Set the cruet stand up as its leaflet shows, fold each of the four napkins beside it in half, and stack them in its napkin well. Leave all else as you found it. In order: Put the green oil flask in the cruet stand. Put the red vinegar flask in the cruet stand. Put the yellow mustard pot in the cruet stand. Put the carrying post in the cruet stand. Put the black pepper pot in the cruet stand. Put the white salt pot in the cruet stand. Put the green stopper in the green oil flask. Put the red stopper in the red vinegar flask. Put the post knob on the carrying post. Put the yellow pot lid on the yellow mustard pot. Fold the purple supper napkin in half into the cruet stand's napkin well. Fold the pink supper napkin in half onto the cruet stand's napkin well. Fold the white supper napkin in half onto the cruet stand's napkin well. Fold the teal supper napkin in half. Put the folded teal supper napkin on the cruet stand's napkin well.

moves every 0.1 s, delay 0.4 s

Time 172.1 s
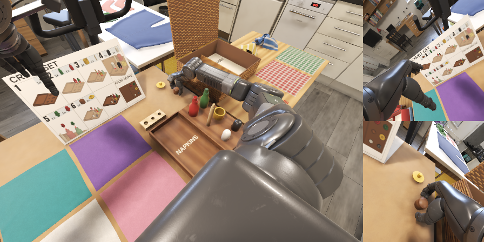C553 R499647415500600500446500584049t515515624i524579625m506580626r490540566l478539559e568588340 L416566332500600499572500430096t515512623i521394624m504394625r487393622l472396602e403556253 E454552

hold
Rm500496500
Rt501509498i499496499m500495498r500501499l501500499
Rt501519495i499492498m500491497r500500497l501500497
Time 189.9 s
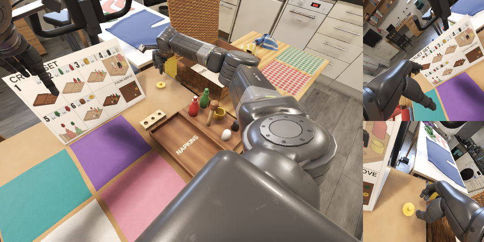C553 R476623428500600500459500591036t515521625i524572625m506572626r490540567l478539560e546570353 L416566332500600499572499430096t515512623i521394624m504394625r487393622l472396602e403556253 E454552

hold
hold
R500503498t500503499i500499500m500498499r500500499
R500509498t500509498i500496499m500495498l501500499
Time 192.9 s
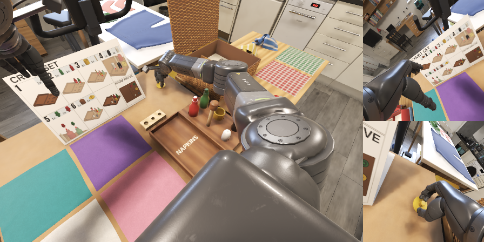C553 R476646427500600500459500591024t515528624i524567625m506566625r490540566l478539560e541577352 L416567333500600499572499430096t515512623i521394624m504394625r487393622l472396602e403556253 E454552

Ri500496500m499500500
Rt500503499i499499499m500498499
Rt501512496i499495498m500493497r500500498l501500498
Rt502520492i498491496m500489495r500500497
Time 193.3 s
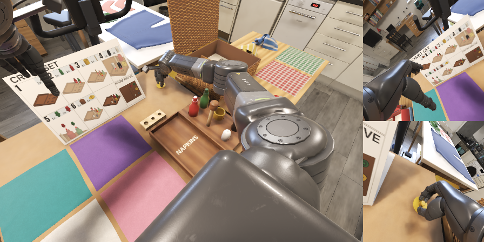C553 R476646427500600500459500591015t515531624i524561625m507561625r490540566l478539560e541577352 L416567333500600499572499430096t515512623i521394624m504394625r487393622l472396602e403556253 E454552

Rt502522491i498490496m499488494l501501497
Rm499488495r500500497
Rt502520492r500500497l501500497
Ri499491497r500500497l500500498
Rr500500497l500500498
Rr500500497l500500498
R501495498t502518493i499493497m499489495l500501498
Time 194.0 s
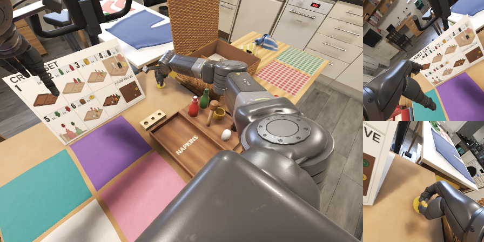C553 R476646427500600500459500591007t515536623i523557624m506559624r490540563l479540557e541577352 L416567333500600499572499430096t515512623i521394624m504394625r487393622l472396602e403556253 E454552

R502487497r500501498l500501498
R502475497t501513495i499495498m499491496r500501498l500501498
R503465496t500509497i499498499m500493497e514483504
R508461493r499501499l500501499
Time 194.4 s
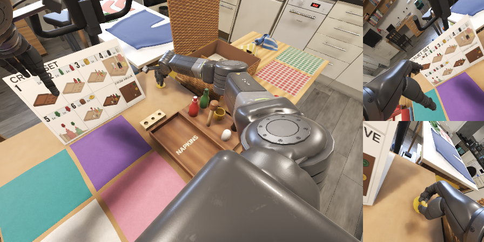C553 R476646427500600500459499591006t515536623i523556624m506559625r490540559l479540554e541577352 L416567332500600499572500430096t515512623i521394624m504394625r487393622l472396602e403556253 E454552

R514461488500499500500l500501499
R521463483499498500500t500510497i499496499r499502499
R528467478499498500500t501514495i499495498m500491496
R532470475500498500500t501518493i499493498m499489495
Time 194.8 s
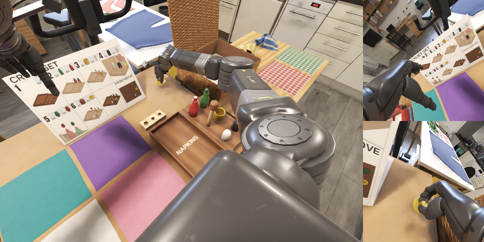C553 R477638426500600500459500591007t515536623i524556624m506559625r491541557l478541552e545572353 L416566332500600499572499430096t515512623i521394624m504394625r487393622l472396602e403556253 E454552

R533471473500498499500t502520492i499492497m499488495
R532472473499497500500
R532472474499497500500
R533475473499497500500t501519493
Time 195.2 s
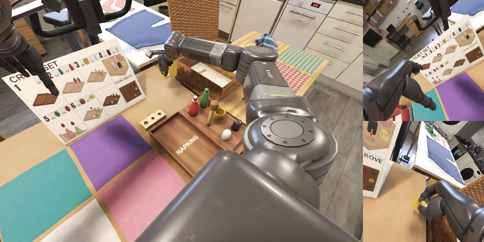C553 R485623420500600500458500591007t515535623i523557624m506559625r490542556l478542551e559565352 L416566332500600499572499430096t515512623i521394624m504394625r487393622l472396602e403556253 E454552

R534479472499497500500t500517494i498494498
R536485471499497500500t500516494m500489495
R537491470500496500500t500514495i498495498
R537495469500495500500t500513496i499495499m500490496
